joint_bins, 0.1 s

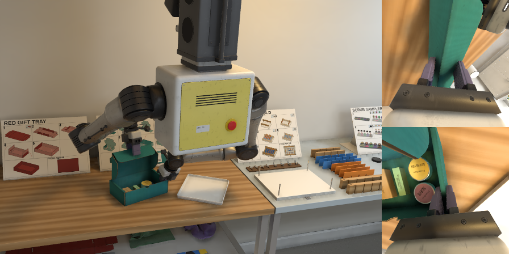R joints 28 23 -76 97 6 -68 65, 424 -42 59, 49 11 -87, 20 -98 -1, 9. L joints 51 22 -66 86 66 -98 -22, 491 88 198, -23 -5 -97, -95 -19 24, 41. Torso joints 746. Base. Camera -1192 662 985, 83 -43 -34, -44 -90 5

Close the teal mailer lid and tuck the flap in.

128 128 128 128 128 128 128 63 127 127 128 124 130 128 126 100 128 128 128 128
